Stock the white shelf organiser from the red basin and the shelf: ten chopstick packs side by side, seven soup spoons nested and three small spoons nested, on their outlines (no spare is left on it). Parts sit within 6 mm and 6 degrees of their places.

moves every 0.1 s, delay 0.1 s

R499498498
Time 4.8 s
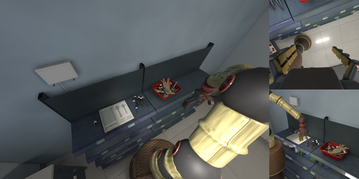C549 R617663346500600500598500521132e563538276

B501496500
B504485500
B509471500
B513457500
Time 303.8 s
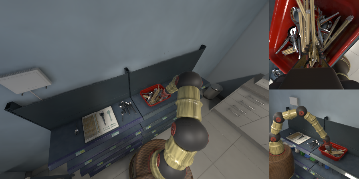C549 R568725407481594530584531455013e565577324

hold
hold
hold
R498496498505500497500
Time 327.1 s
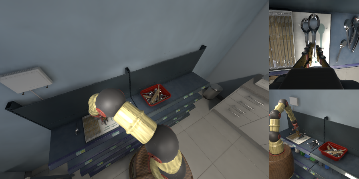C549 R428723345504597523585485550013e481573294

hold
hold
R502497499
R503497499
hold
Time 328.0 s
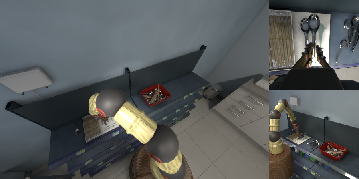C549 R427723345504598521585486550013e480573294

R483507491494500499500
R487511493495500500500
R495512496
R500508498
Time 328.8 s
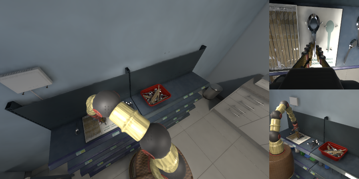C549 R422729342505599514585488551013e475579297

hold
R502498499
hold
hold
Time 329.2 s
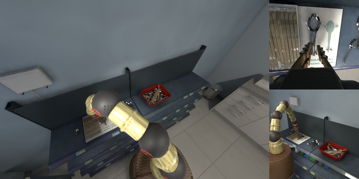C549 R422729342505599514585488551023e475578297

hold
hold
R501489500
R503478501500500501540
R512469506500502501540
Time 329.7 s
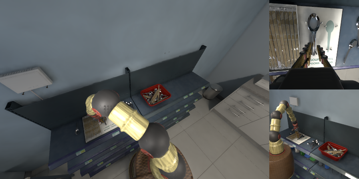C549 R422726342505599514585488551023e477575296

R524467512500505501540
R538474522499509501540
R549484530498512501540
R556490535498514501540
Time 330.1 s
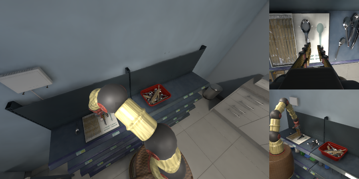C549 R433716349505599513590490543033e488567300

R556490536499514501540
R557490535499514501540
R558490534498514501540
R558489534498514501537
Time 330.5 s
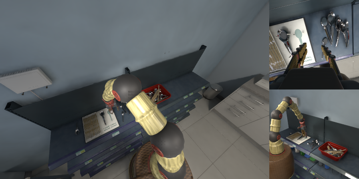C549 R456712364504599509597494524068e501563306

R557489535499514501500
R557490535499514501500
R557490535499514501500
R558490536499514501500
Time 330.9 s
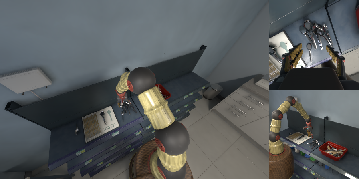C549 R479709379503600505600497504101e514562314

R558490536499514501500
R558490535498514500500
R557490535499514500500
R557491535499514501500
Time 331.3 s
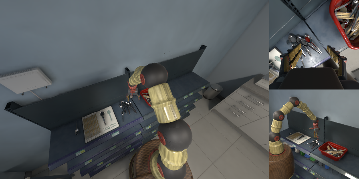C549 R503705394502600502599499484101e526563321

R557493535499513501500
R557496535500511501500
R555499534500509500500
R549502529500505500500
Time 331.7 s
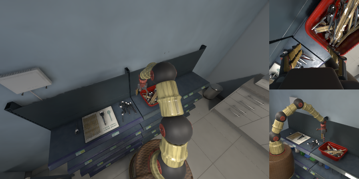C549 R526703409499600500594501466101e538568329

R541503524500502500500
R529503518
R519502511
R509501504501500499500
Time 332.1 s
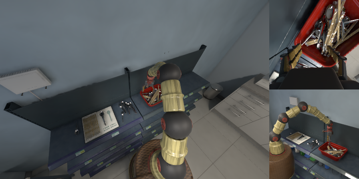C549 R541705419499600499593501463101e544573334

hold
R499498499
R499498499
hold
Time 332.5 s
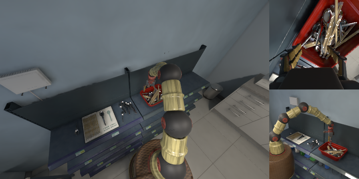C549 R543705420499600500593501463101e544573334

hold
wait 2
R499498498
R498498498
hold
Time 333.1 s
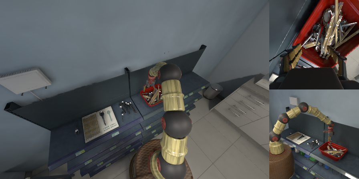C549 R542705420500600500593501463101e544573334

hold
hold
R505503492498500500460
R510508486496501500460
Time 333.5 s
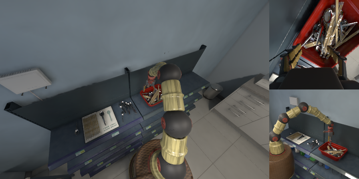C549 R542705420500600500593500463101e544574334

R514513480493501500460
R515513479492501500500
R513512481493500500460
R509508486495500499460
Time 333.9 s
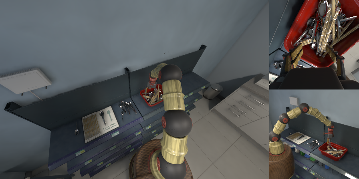C549 R548711412499600490593497462085e547576336

R505504491497500499460
R501500496499500500460
R500498498500500500463
hold
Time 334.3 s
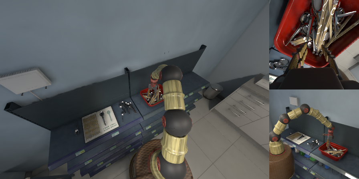C549 R549713409500599487593495463049e548577337

hold
hold
hold
hold
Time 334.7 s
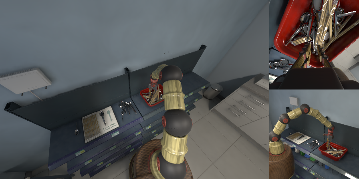C549 R549713409500599487593495463026e548577337

R501505498500501503492
R502511497500501506500
R503517496500500506500
R502518497500500504500
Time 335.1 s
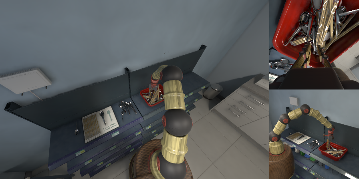C549 R550717409495599486592500462024e550580339

R500516497
R498511497
R498504498501500500500
hold
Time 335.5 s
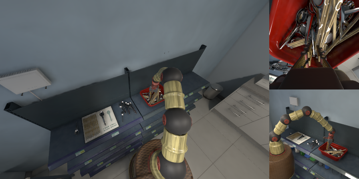C549 R550723408492599486592502462018e551583340

hold
R500498499500500500482
hold
hold
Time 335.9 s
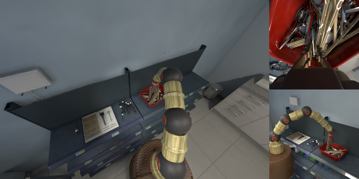C549 R550723408492599486592502462018e551583340

hold
hold
hold
hold
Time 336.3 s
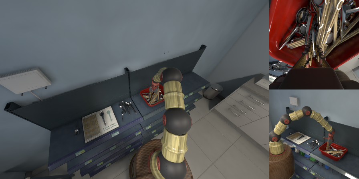C549 R550723408492599486592502462010e551583340

hold
hold
hold
hold
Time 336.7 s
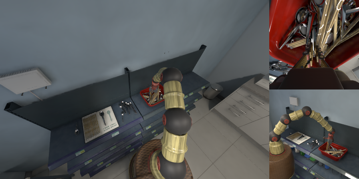C549 R550723408492599487592502462008e551583340

hold
hold
hold
hold
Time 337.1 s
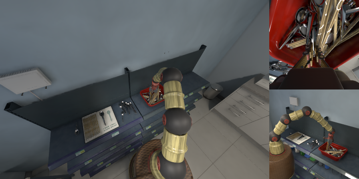C549 R550723408492599487592502462008e551583340

hold
hold
R500497498499500500500
R501493500495500502500
